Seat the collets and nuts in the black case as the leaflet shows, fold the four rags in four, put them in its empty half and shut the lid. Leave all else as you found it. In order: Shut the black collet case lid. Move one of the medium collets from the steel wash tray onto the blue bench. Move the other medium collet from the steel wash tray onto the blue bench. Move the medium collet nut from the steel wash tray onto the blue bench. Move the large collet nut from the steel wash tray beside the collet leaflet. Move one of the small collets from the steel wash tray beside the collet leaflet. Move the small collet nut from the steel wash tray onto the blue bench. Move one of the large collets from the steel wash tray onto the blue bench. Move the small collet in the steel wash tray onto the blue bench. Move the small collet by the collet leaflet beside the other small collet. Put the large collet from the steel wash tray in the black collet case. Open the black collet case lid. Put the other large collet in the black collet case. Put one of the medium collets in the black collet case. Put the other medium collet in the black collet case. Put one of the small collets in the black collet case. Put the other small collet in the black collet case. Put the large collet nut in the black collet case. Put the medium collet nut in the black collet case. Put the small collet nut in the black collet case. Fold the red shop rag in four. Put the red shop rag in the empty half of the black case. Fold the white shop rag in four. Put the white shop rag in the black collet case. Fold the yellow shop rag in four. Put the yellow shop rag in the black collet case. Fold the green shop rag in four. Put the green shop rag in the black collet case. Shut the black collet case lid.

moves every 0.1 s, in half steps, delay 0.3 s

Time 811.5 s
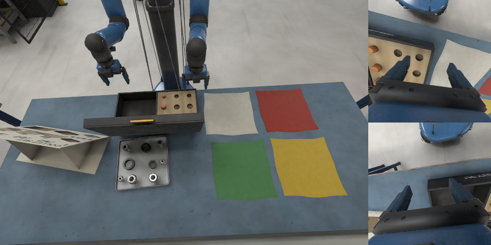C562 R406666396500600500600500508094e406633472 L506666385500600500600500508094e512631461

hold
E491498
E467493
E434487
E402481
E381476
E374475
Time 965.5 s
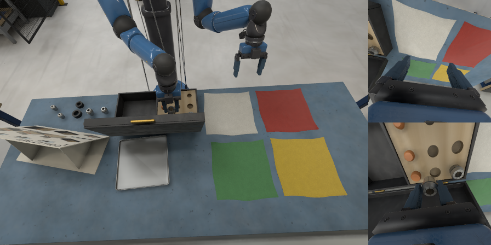C562 R482661348501598483600501508040e433609422 L564643383503594466600500508094e518623459

R500512500
R500502500
hold
hold
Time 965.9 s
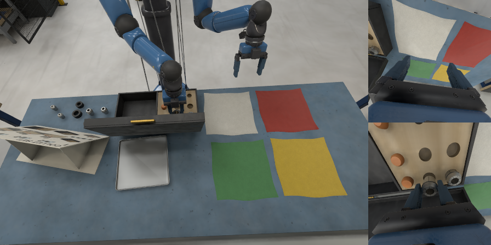C562 R484668348501598483600500508040e434608421 L563643383503594466600500508094e518623459

R498504502
R498510502
R500512500
R500512500
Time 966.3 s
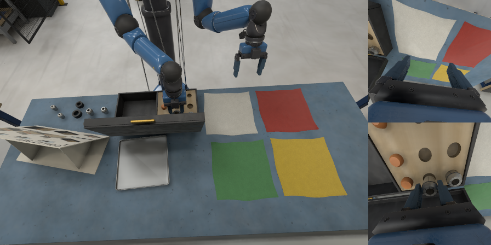C562 R484669348501598482600500508040e434608422 L564643383503594466600500508094e518623459

R500512502
R500512502
R500510500
R500508500
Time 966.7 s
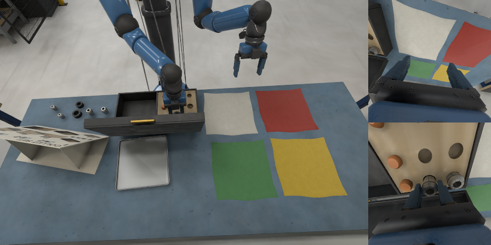C562 R484672348501598483600500508040e434608421 L563643383503594466600500508094e518623459

hold
hold
hold
R500504500500500500510
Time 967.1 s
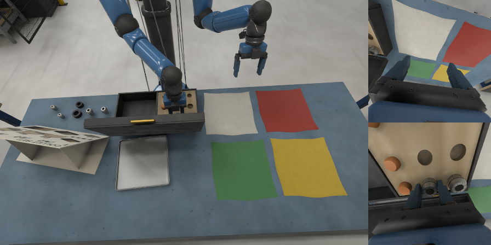C562 R484674348501598482600500508040e434608421 L563643383503594466600500508094e518623459

hold
hold
hold
R500502500
hold
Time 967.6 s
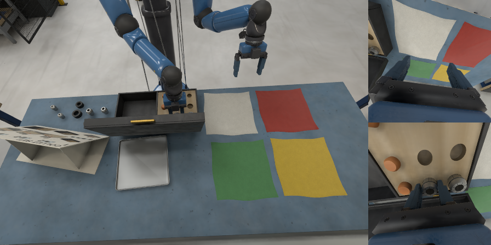C562 R484674348501598482600500508050e434608421 L563643383503594466600500508094e518623459

hold
hold
hold
R500482500
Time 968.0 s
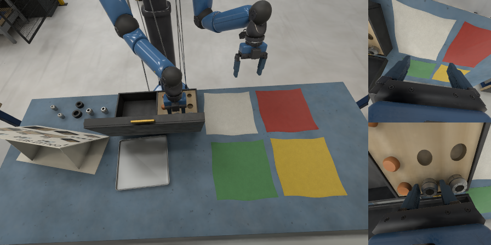C562 R484675348501598482600500508050e434608421 L563643383503594466600500508094e518623459

R498462500
R488448503
R472444506
R443462510
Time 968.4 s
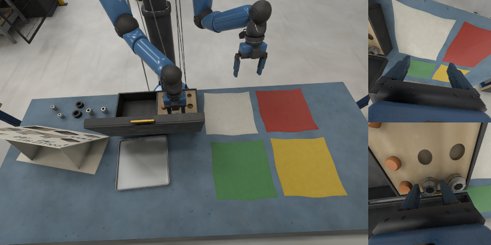C562 R484670348502598482600500508050e433608422 L563643383503594466600500508094e518623459

R415484516
R401498519498500500500
R397502517
R395502517
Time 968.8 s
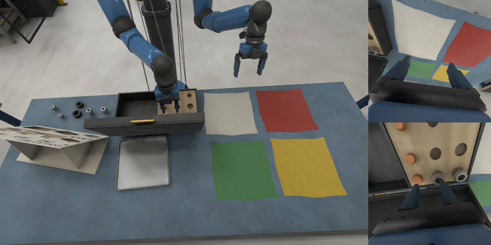C562 R472662351502598482600500508050e426614427 L564643383503594466600500508094e518623459

R397502517498502500503
R397502519
R397502519
R399502519498500502500
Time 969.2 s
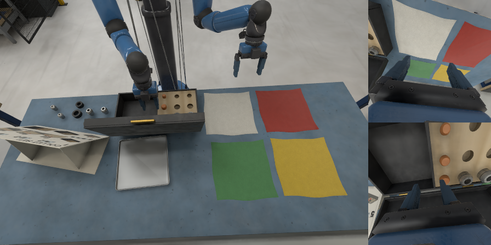C562 R449662355502598480600499508050e414620437 L563643383503594466600500508094e518623459

R399504519
R397506519
R397510521502500500500
R399514523504500502500
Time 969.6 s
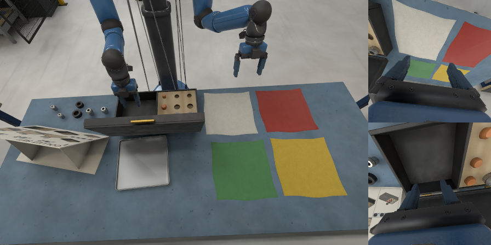C562 R423663359502598479600500508053e406623447 L563643383503594466600500508094e518623459

R401518523506500502500
R402520525506500502500
R404524525506500502500
R415538520504500502500
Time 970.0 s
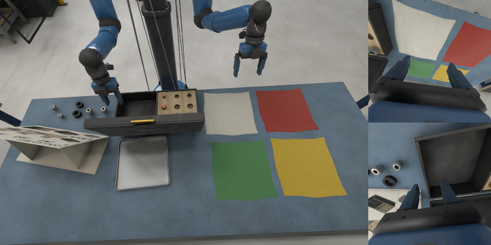C562 R403666364502598482600499508053e402624453 L563643383503594466600500508094e518623459

R433554517504500502500
R461564511
R482566503
R496560500
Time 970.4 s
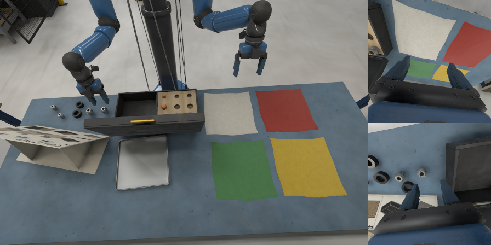C562 R384676369502599486600499508053e400624455 L563643383503594466600500508094e518623459

R500548500
R500536500
R500526500
R500514500
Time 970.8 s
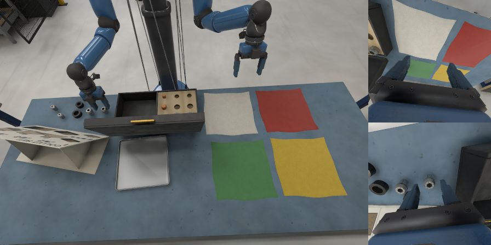C562 R383687369502599486600499508053e400624455 L563643383503594466600500508094e518623459

hold
hold
R500498500500500502460
R500498500500500502460
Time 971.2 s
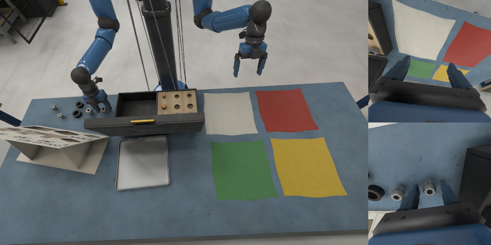C562 R383691369502599486600499508053e400624455 L563643383503594466600500508094e518623459

R500500500500500500460
R500500500500500498460
R500500500500500500466
hold
hold
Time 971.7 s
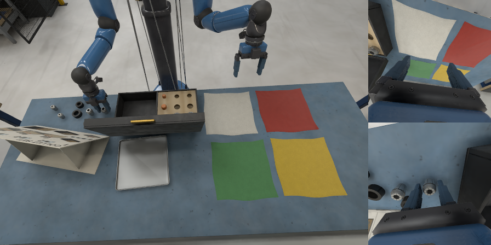C562 R383691369501599486600500508032e400624455 L563643383503594466600500508094e518623459

hold
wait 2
R500482500
R500462500
R502444500
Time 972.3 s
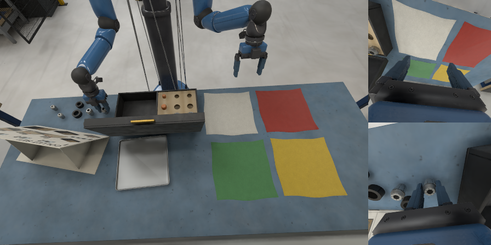C562 R383691369501599486600500508032e400624455 L563643383503594466600500508094e518623459

R506430500
R518420495496500498500
R531416490492500499500
R549422488492500499500
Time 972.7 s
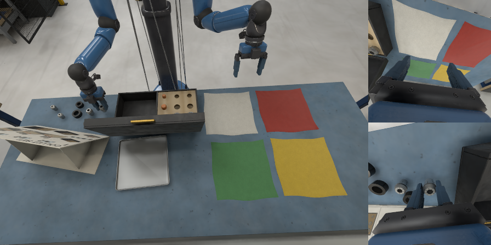C562 R383682369501599486600500508032e400624455 L563643383503594466600500508094e518623459

R563436487492500499500
R580460490
R590480496500500500500
R594492497502500500500
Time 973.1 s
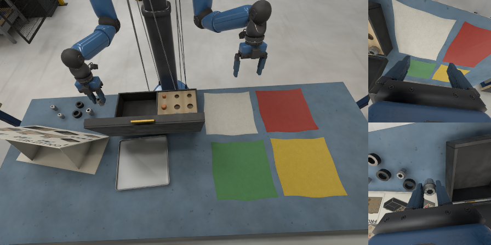C562 R392664367502598480600500508032e401624456 L563643383503594466600500508094e518623459

R596498499
R596500499502500498500
R596500499
R596500499502500500500
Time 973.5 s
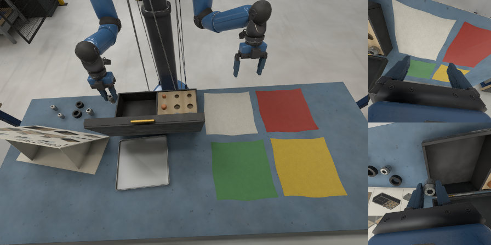C562 R414660366501598480600501508032e403624454 L563643383503594466600500508094e518623459

R596498499502500500500
R596498499502500498500
R596500499502500498500
R596500499
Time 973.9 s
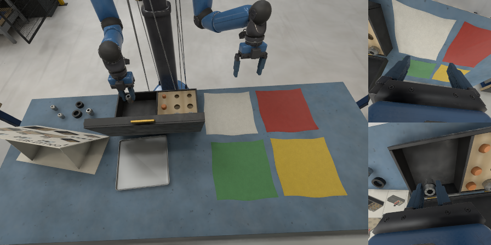C562 R433660366501598481600501508032e407623448 L563643383503594466600500508094e518623459

R596498499502498500500
R596498499
R596498499502500498500
R596498499502500498500
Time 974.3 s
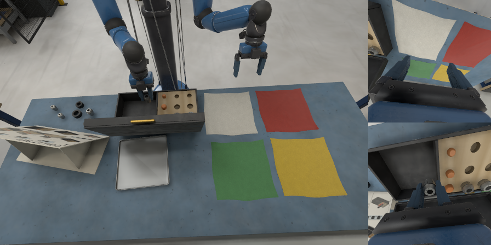C562 R455660366501598482600501508032e415621441 L563643383503594466600500508094e518623459

R596498499502500500500
R594498499502500500500
R590498500502500498500
R580506498502500498500
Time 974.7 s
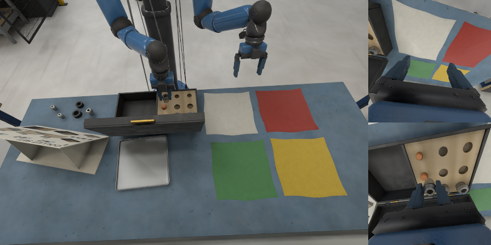C562 R476660365501599484600501508032e427616434 L563643383503594466600500508094e518623459

R564518499
R538530501
R516538501
R506536500
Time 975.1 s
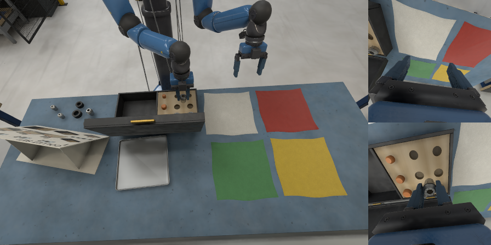C562 R495662365501599486600500508032e438609428 L564643383503594466600500508094e518623459

R502526500
R500512502
hold
hold
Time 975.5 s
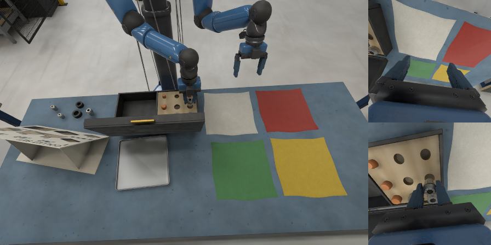C562 R499670365501599486600500508032e440608427 L563643383503594466600500508094e518623459

hold
R500506500
R500512500
R500514500
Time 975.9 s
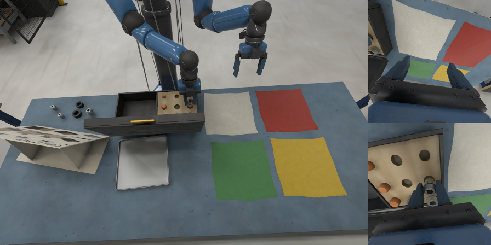C562 R500670365501599486600500508032e440608427 L564643383503594466600500508094e518623459

R500512500
R500512500
R500512500
R500512500
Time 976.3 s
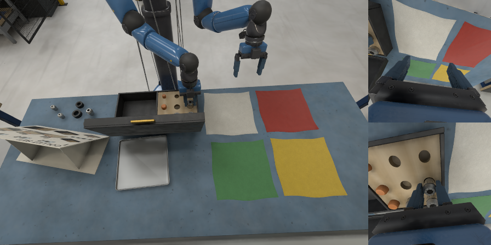C562 R500674365501599486600500508032e440608427 L563643383503594466600500508094e518623459

R498510500
hold
R500502500
hold
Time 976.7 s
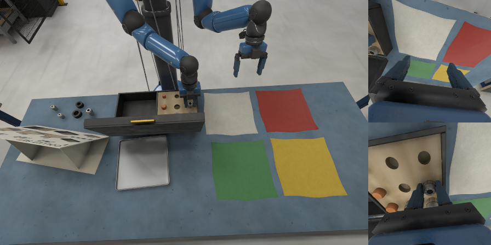C562 R500676365501599486600500508032e440608427 L563643383503594466600500508094e518623459

hold
R500504500500500500510
hold
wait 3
R500498500
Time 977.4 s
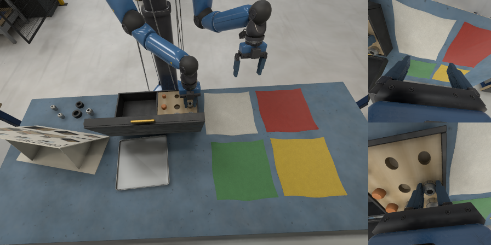C562 R499677365501599486600500508042e440608427 L563643383503594466600500508094e518623459

hold
hold
hold
R500482500
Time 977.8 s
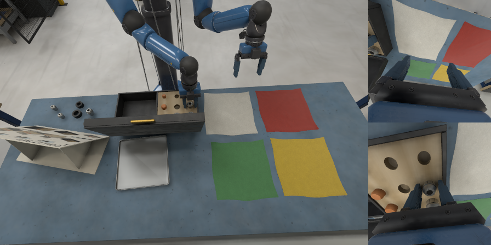C562 R500677365501599486600500508042e440608427 L563643383503594466600500508094e518623459

R498462500
R490448501
R474444502500500500503
R444460502
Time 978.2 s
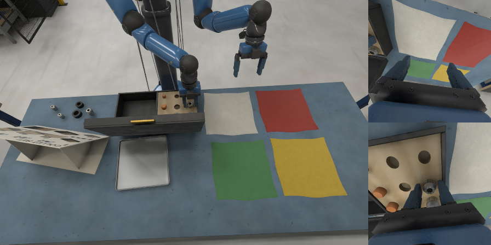C562 R500673365502599485600500508042e440608427 L563643383503594466600500508094e518623459

R414482502498500502500
R398494503
R394498504498500500500
R396498503
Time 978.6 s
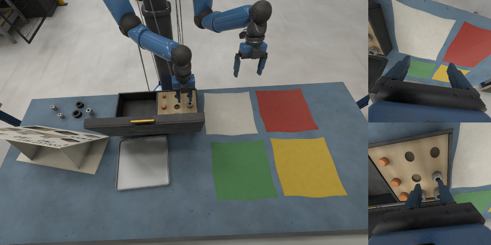C562 R488664365501599485600500508045e432614431 L564643383503594466600500508094e518623459

R396498503498500500504
R396498503
R396500503496500502500
R396498501
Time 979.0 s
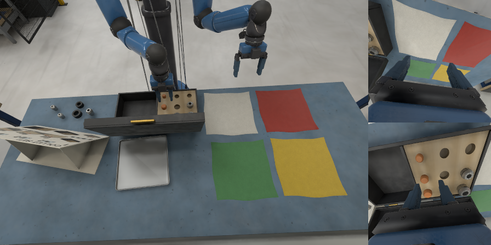C562 R465663366502599483600499509049e418620440 L563643383503594466600500508094e518623459

R396498501498502500503
R398498501498502500500
R398498503496500502500
R398500503
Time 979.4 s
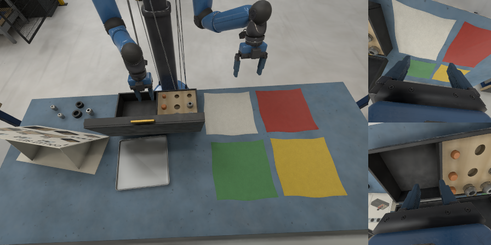C562 R439663367502598481600499508052e408623448 L563643383503594466600500508094e518623459

R398504501
R396506501
R396508499502500502500
R398512499504500502500
